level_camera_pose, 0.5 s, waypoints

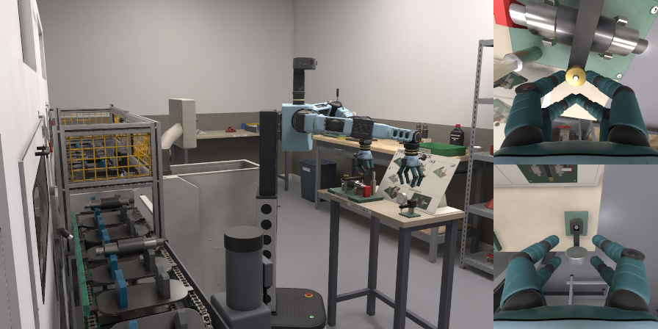R 774 449 1979, 3 100 2, 40 0 -92, 46, tips 19 -31 131, 19 31 131, -19 31 131, -19 -31 131. L 668 487 2396, 0 100 0, -58 0 81, 22, tips 19 19 130, 19 -19 131, -19 -4 125, -19 5 125. Base. Camera 568, 0 18 98, 100 1 0
R693612745503600502540500408046t500500500i500500500m500500500r500500500 L667622849500600500442500581022t500500500i500500500m500500500r500500500 B500500500

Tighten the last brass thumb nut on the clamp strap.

Rt500500501 L667621849500600500444500583029t500505500i500495500m500495500r500505500
